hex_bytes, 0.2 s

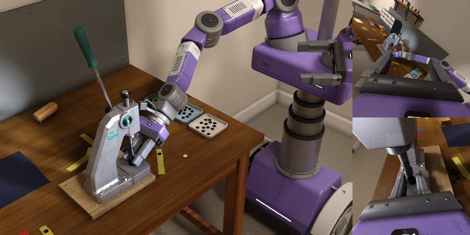R -140 818 965, -54 50 -68, -79 0 62, 28. L 312 525 983, -99 7 15, 11 -37 92, 94. Camera 887, -1 57 82, 100 2 0

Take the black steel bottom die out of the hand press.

800800800800800800FFA800800800800800800000
